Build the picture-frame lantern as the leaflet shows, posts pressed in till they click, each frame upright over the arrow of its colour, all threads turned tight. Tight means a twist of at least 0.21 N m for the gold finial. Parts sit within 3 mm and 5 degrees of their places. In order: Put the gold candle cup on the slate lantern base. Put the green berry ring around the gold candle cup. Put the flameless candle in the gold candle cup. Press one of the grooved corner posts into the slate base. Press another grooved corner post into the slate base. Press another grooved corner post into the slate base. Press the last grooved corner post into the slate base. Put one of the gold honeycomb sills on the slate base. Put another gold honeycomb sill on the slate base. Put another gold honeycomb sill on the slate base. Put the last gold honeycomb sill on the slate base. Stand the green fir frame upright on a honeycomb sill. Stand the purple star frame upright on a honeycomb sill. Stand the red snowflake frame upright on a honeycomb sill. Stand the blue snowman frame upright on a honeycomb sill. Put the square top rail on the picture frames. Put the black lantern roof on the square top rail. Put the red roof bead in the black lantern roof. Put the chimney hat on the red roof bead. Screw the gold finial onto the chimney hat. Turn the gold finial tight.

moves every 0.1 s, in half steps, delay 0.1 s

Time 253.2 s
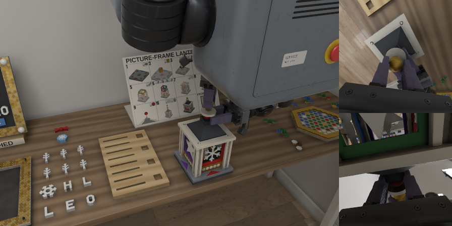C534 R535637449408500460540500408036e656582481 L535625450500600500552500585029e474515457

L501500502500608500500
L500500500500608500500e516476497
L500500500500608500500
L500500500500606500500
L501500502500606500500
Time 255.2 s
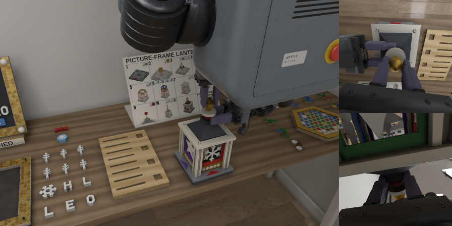C534 R535637449408500460540500408036e656581481 L535625450500600500401500486029e487499453

hold
hold
L500500500500500500510
hold
hold
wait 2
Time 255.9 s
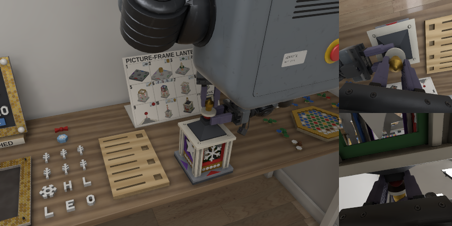C534 R535637449408500460540500408036e656581481 L535625450500600500400500502037e488497453

hold
hold
L500500500500472500500
L500500500500428500500
L500500500500400500500
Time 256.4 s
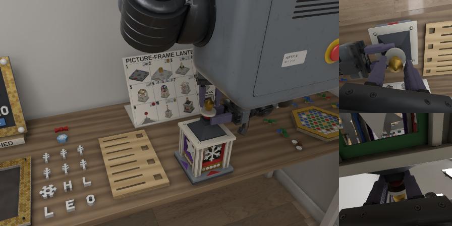C534 R535637449408500460540500408036e656581481 L535625450500600500403500476039e486499454

L500500500500394500500e481518506
L500500500500394500500
L500500500500394500500
L500500500500392500500
L500500500500392500500e485520505
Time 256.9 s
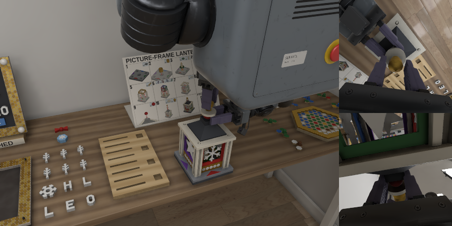C534 R535637449408500460540500408036e656582481 L535625450500600500460500408039e482504455

L501500502500394500500
L500500500500394500500
L500500500500392500500
L500500500500394500500e489518504
L500500500500394500500
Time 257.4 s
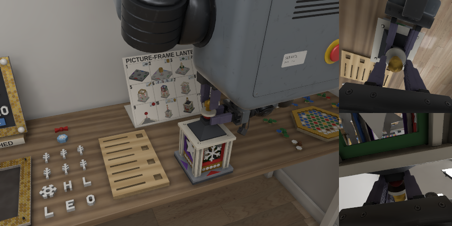C534 R535637449408500460540500408036e656581481 L535625450500600500566500425039e476511456

L500500500500394500500
L500500500500394500500
L500500500501392502500e495520504
L500500500500392500500
L500500500500394500479
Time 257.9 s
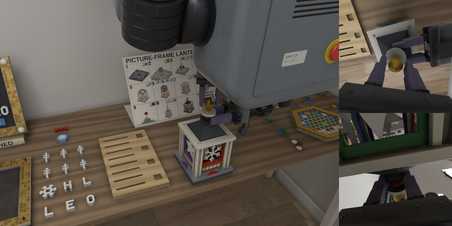C534 R535637449408500460540500408036e656581481 L535625450500600500598500518039e472518457

L500500500498422501500
L502500499500466500500
hold
hold
hold
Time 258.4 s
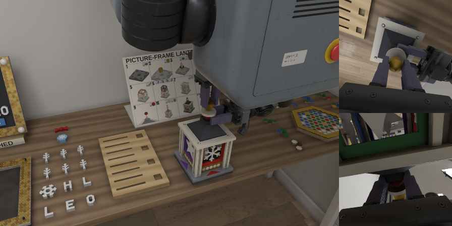C534 R535637449408500460540500408036e656581481 L535625450500600500586500551029e471520457

hold
L500500500500530500500e504488499
L500500500500574500500
L500500500500572500500
L500500500500534500500
hold
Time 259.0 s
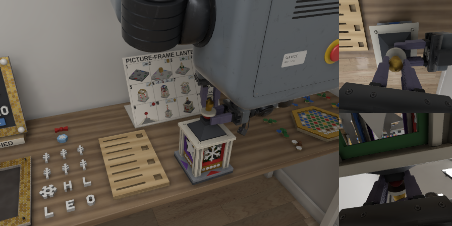C534 R535637449408500460540500408036e656582481 L535625450500600500599500513029e472518457

hold
L500500500500538500500
L500500500500576500500e512480498
L500500500500588500500
L500500500500584500500
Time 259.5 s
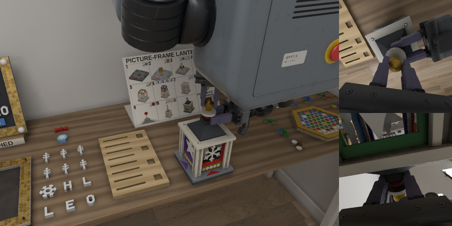C534 R535637449408500461539500408036e656581481 L535625450500600500594500466029e474514457

L500500500500564500500
L500500500500542500500
L500500500500532500500
L500500500500530500500
L500500500500528500500e506488498
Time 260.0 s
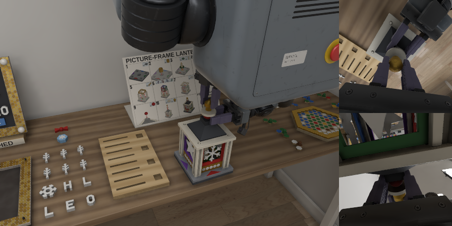C534 R535637449408500460540500408036e656581481 L535625450500600500571500429029e476512457

L500500500500532500500
L500500500500556500500
L500500500500486500500
hold
hold
